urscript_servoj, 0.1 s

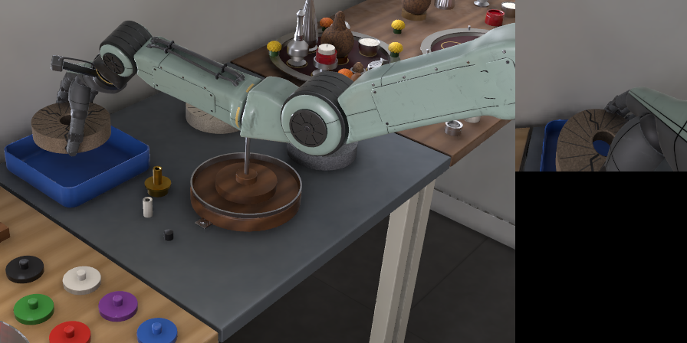R joints 59 53 46 -18 -58 55, 493 -747 100, 32 -13 -94, -24 -97 5, 115, tips 20 -15 146, 28 135 144, 5 134 146, -16 128 145. Torso joints 642. Base. Camera 871 519 854, -44 -71 -55, -86 50 4
servoj([1.0350, 0.9225, 0.7952, -0.3101, -1.0112, 0.9590])
rq_move(0)
set_thumb([0.020, -0.015, 0.146])
set_index([0.028, 0.135, 0.144])
set_middle([0.005, 0.134, 0.146])
set_ring([-0.016, 0.128, 0.145])
set_torso([0.642])
set_base([0.000, 0.000, 0.0000])

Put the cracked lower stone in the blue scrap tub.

servoj([1.0348, 0.9191, 0.8351, -0.3058, -1.0446, 0.9464])
set_thumb([0.019, 0.029, 0.148])
set_index([0.027, 0.094, 0.152])
set_middle([0.005, 0.112, 0.149])
set_ring([-0.015, 0.117, 0.147])
set_torso([0.618])
set_base([0.000, 0.000, 0.0002])
